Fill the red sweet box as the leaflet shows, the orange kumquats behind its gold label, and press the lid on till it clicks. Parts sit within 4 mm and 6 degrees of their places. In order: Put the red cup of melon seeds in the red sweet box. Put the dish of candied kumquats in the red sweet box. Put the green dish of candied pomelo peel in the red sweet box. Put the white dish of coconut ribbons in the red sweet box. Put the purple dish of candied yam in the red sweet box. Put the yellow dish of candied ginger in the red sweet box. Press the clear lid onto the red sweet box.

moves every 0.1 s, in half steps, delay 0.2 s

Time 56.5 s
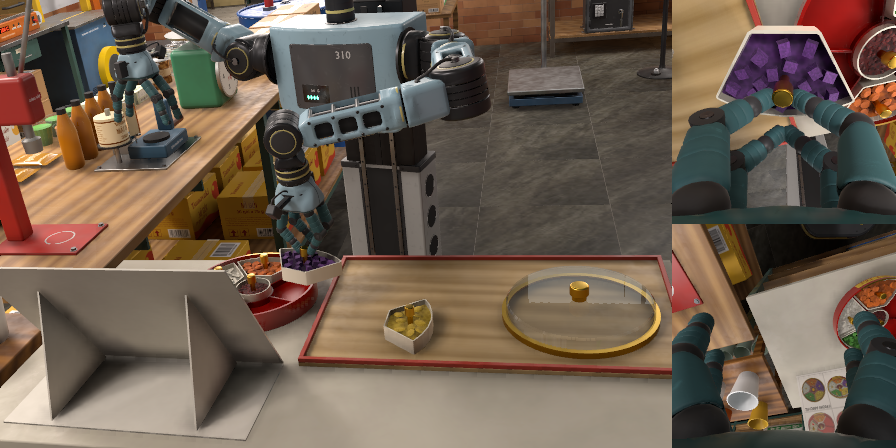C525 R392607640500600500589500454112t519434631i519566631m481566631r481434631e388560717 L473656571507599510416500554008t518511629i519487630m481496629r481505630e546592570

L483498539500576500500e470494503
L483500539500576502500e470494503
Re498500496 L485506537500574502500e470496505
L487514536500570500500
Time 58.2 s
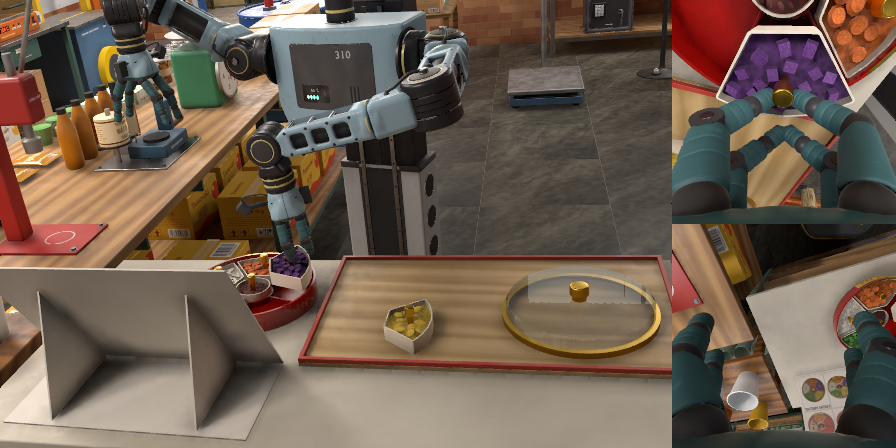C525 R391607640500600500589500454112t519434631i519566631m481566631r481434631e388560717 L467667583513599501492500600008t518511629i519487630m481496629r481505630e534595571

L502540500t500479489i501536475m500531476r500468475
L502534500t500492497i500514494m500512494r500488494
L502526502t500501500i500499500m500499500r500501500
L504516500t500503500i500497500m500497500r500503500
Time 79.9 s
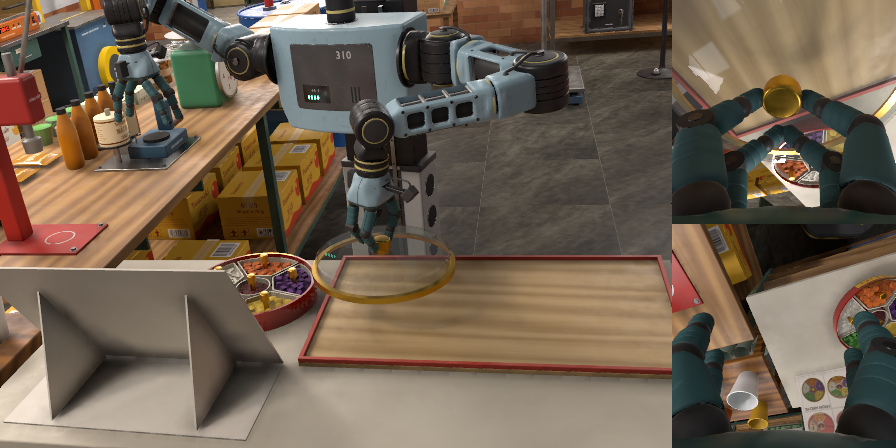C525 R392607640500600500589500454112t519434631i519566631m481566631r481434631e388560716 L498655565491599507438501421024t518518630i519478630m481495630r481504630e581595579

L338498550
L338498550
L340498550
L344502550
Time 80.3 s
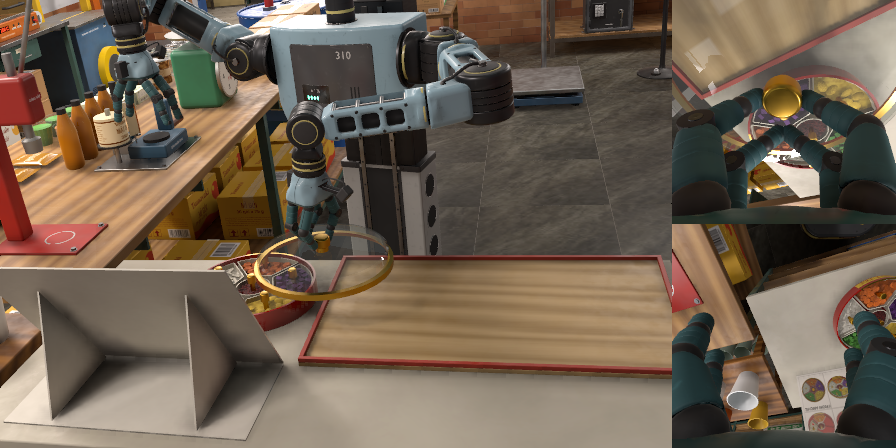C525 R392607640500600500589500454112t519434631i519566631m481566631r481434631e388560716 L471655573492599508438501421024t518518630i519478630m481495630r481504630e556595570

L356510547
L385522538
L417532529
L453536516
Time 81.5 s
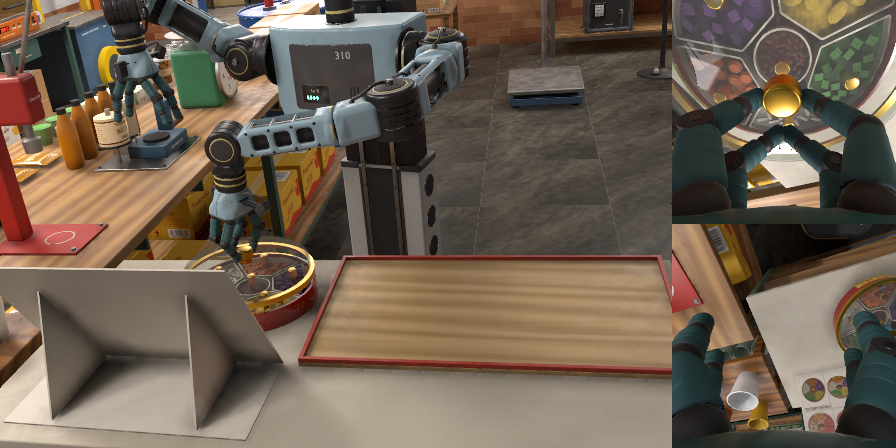C525 R391607640500600500589500454112t519434631i519566631m481566631r481434631e388560717 L436663584491599507438500421024t519518630i519479630m481495630r481504630e518600576

L504498500
L506498500
hold
L506498500
hold
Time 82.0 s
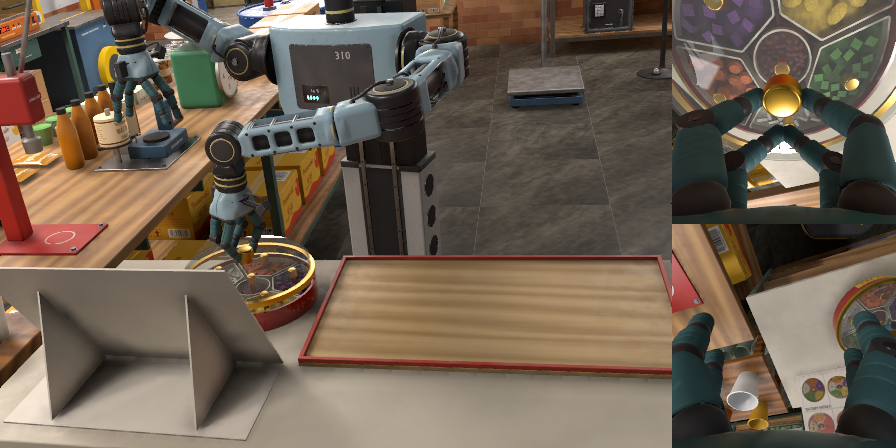C525 R391607640500600500589500454112t519434631i519566631m481566631r481434631e388560716 L437663584490599507438500421024t519518630i519479630m481495630r481504630e518600576

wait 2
L504498502
L504502502
L504510502
L504516502
L504520502
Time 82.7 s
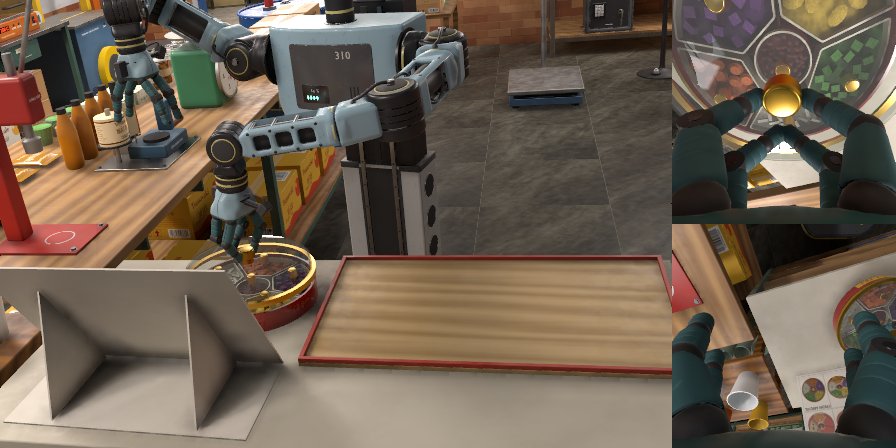C525 R391607640500600500589500454112t519434631i519566631m481566631r481434631e388560716 L437663584490599507438500421024t519518630i519479630m481495630r481504630e519600576

L504520502
L502516502
L502512500
L502510500
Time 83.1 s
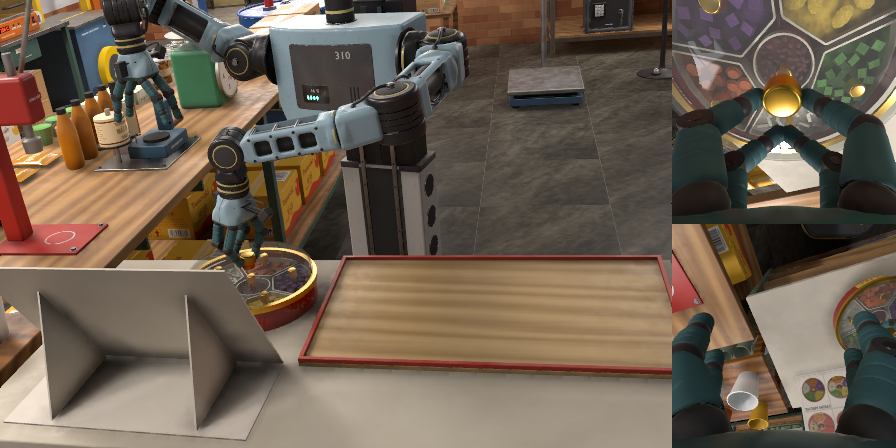C525 R391607640500600500589500454112t519434631i519566631m481566631r481434631e388560716 L437666584490599507438500421024t519518630i519479630m481495630r481504630e519601576

L504514500
L502518502
L502524502
L502530500
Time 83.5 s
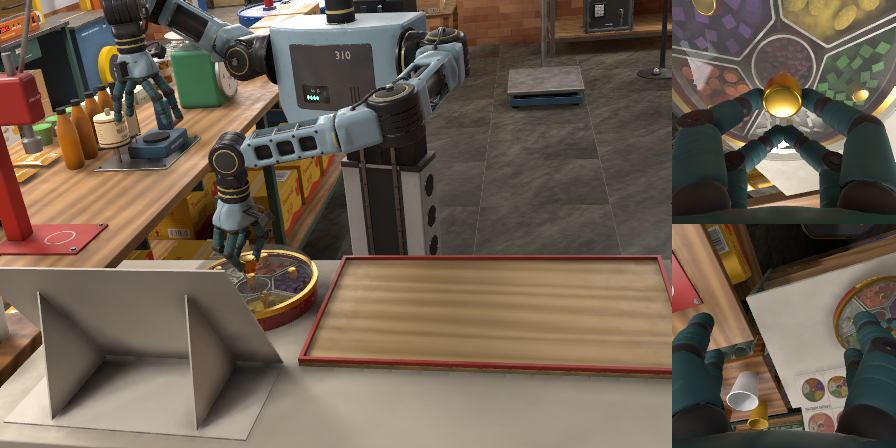C525 R392607640500600500589500454112t519434631i519566631m481566631r481434631e388560716 L437668584491599507438500421024t519519630i519479630m481495630r481504630e518602577

L502532500t499468483i500544471
L502532500
hold
hold
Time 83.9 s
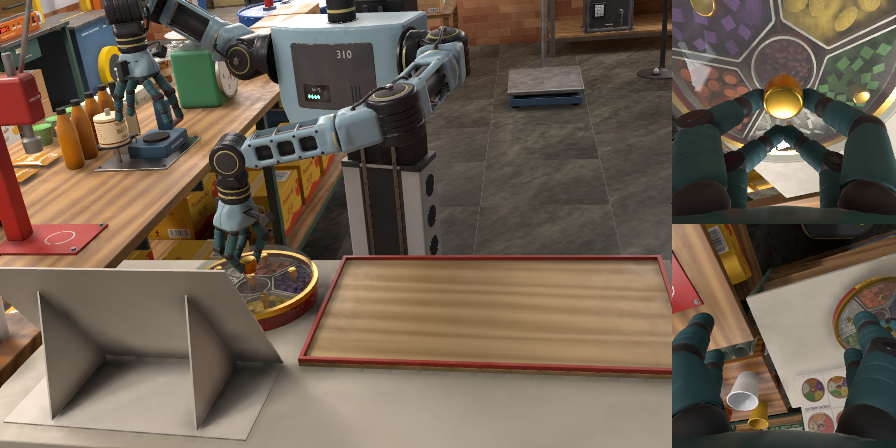C525 R392607641500600500589500454112t519434631i519566631m481566631r481434631e388560716 L437669584491599506438499421024t519519629i519479629m481495630r481504630e518603577

L502520502
L502508502
L502498502
L502490502
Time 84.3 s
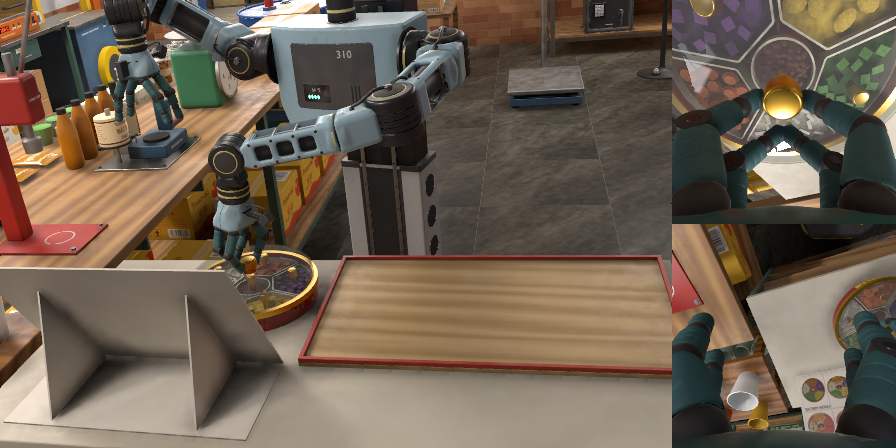C525 R392607641500600500589500454112t519434631i519566631m481566631r481434631e388560716 L437669584492599506439499421024t518519629i519479629m481495630r481504630e517603577

L502488502
L502488504
hold
hold
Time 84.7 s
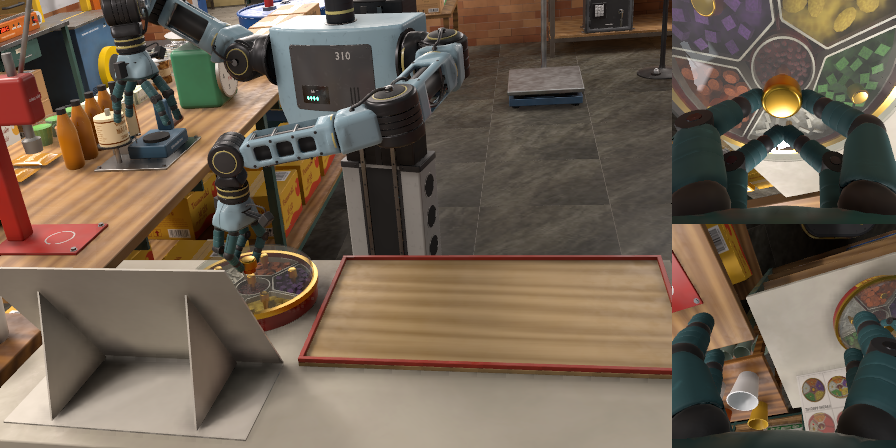C525 R391607640500600500589500454112t519434631i519566631m481566631r481434631e388560716 L437668584491599507439500421024t518518629i519478630m481495630r481504630e518602577

L504490502
hold
hold
L504494500t500472486i500542474m500537469r500463469
L504498500t500487495i500522492m500519489r500481489
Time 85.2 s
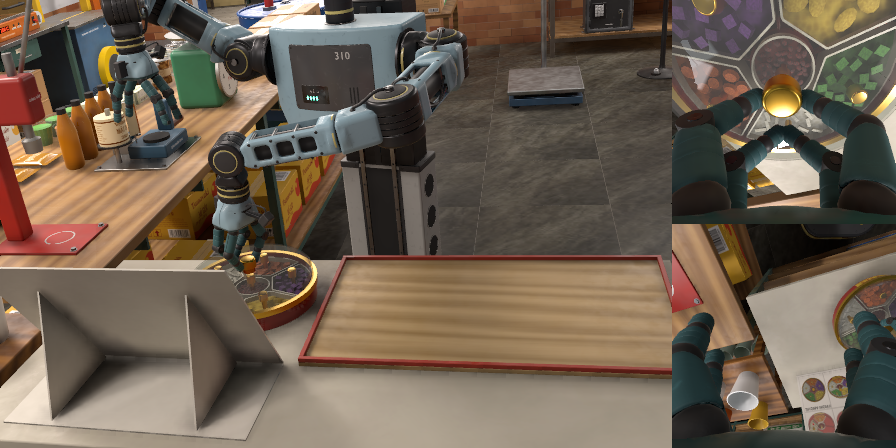C525 R391607640500600500589500454112t519434631i519566631m481566631r481434631e388560717 L437668584490599508438500421024t518518630i519478630m481495630r481504630e519602576

Lt500501500i500499500m500499500r500501500
Lt500503500i500497500m500497500r500503500
Lt500504500i500496500m500496500r500504500
Lt500513500i500487500m500480500r500520500
L502492502t500516501i500485501m500476501r500524501
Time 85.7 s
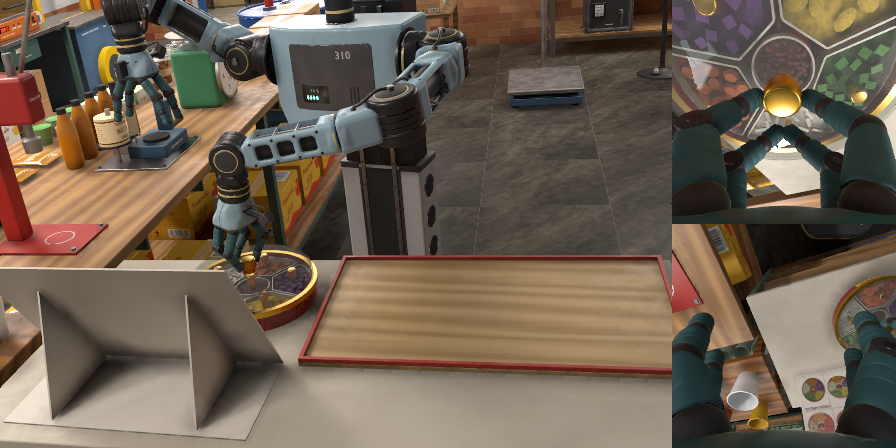C525 R392607640500600500589500454112t519434631i519566631m481566631r481434631e388560717 L437668584490599508438500421029t518521630i519476630m481493630r481507630e519602576

L502480502t500510501i500491501m500478501r500522501
L504462502t500502500i500499500r500513500
L508446502t500498500i500503500
L520428509
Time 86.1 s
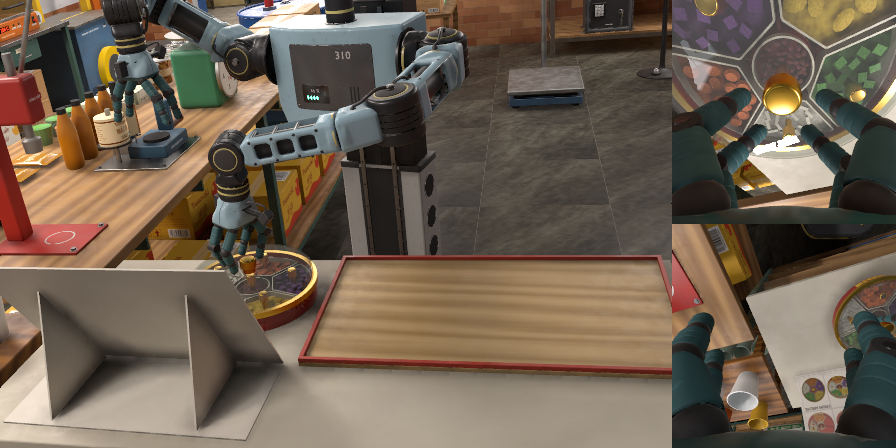C525 R391607640500600500589500454112t519434631i519566631m481566631r481434631e388560716 L437666584490599507438500421055t518535631i519464631m481473631r481527631e518602576

L533412517
L553408526
L565408532
L567424532
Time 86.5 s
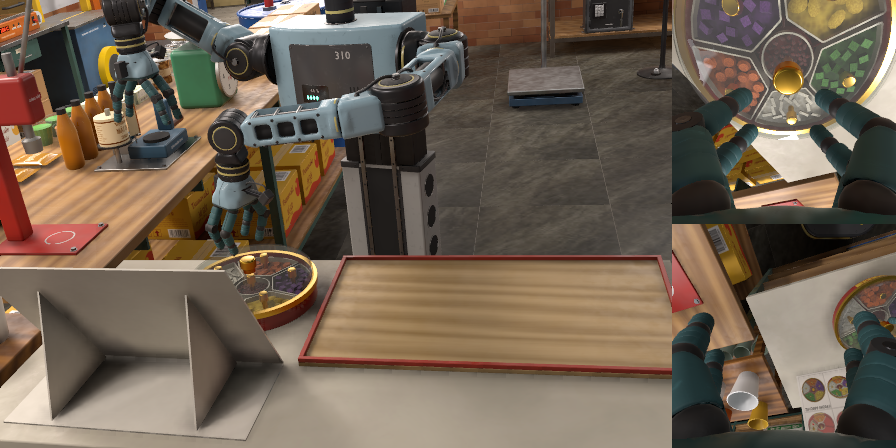C525 R391607640500600500589500454112t519434631i519566631m481566631r481434631e388560716 L439656585490599507439499421051t518533631i519466631m481468631r481533631e521597575

L561438530
L545460522
L529474515
hold
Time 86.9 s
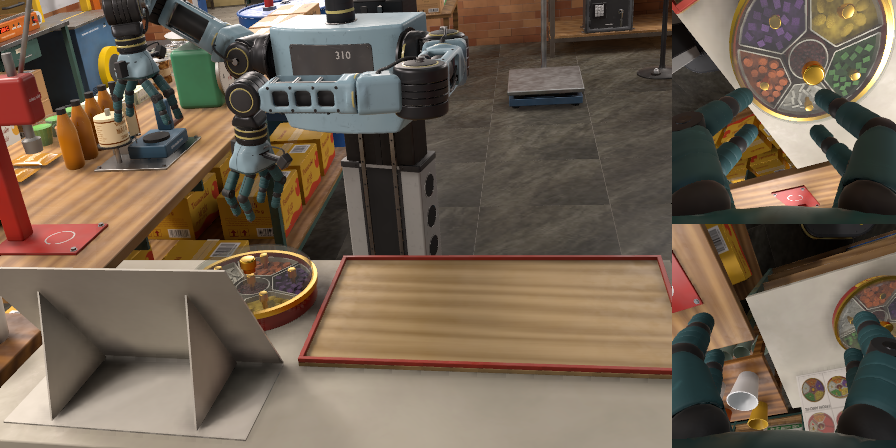C525 R392607640500600500589500454112t519434631i519566631m481566631r481434631e388560716 L449642590490599507439499421050t518533631i519467631m481467631r481533631e530590572

hold
hold
hold
hold
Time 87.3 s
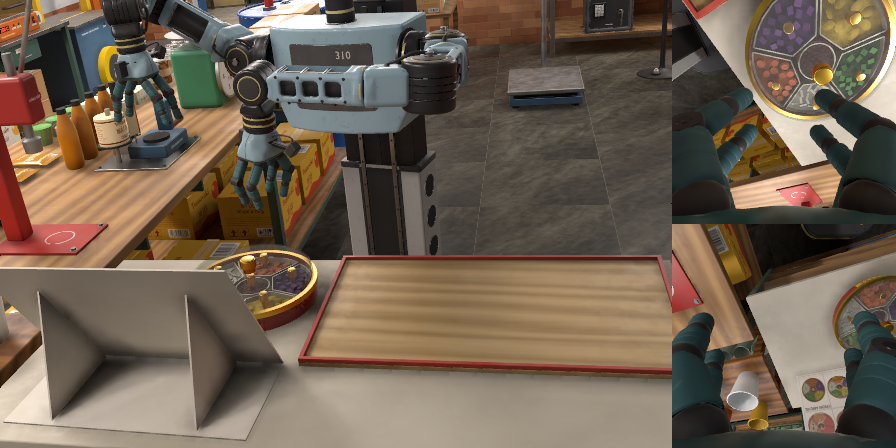C525 R391607640500600500589500454112t519434631i519566631m481566631r481434631e388560716 L453639592490599507438500421050t518533631i519467631m481467631r481533631e533589571

hold
hold
hold
hold
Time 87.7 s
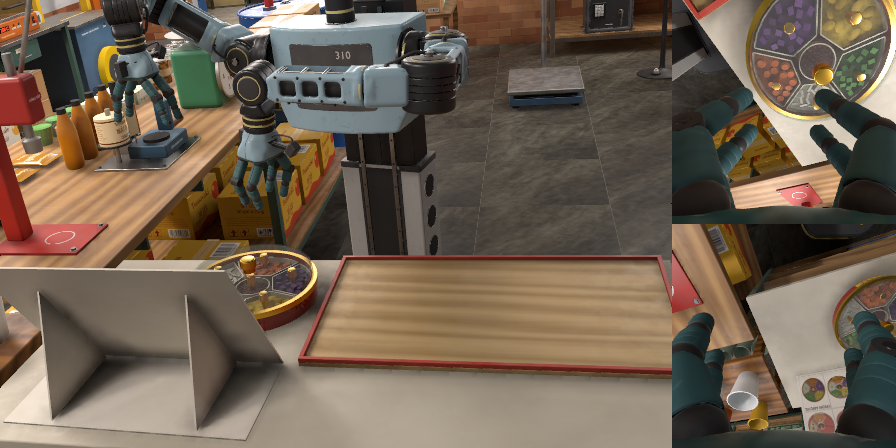C525 R391607640500600500589500454112t519434631i519566631m481566631r481434631e388560716 L453639592491599507438500421050t518533631i519467631m481467631r481533631e533589572

hold
hold
hold
hold
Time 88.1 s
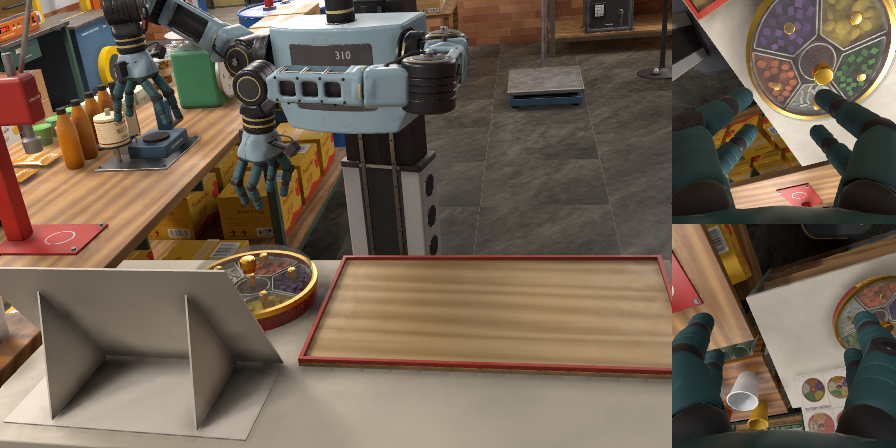C525 R391607640500600500589500454112t519434631i519566631m481566631r481434631e388560716 L453639592491599507438500421050t518533631i519467631m481467631r481533631e533589572

done
